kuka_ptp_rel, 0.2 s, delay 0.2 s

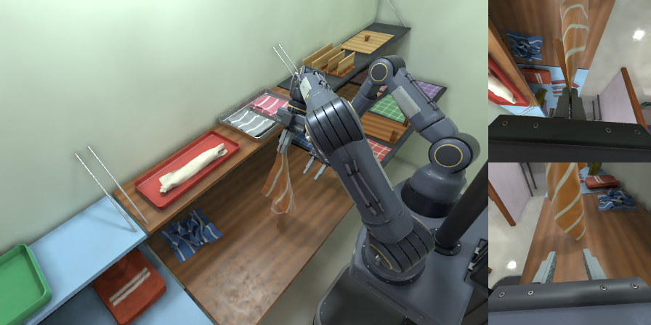R joints 7 58 -8 99 64 56 -155, 459 -54 162, 0 89 -47, 100 0 0, 44. L joints -17 36 24 82 -54 107 -43, 458 142 442, 0 59 -81, -100 0 0, 2. Torso joints 590. Base. Camera 50 659 1013, 55 -48 -69, -72 -69 -10

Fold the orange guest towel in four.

L: GRIP(0.0)
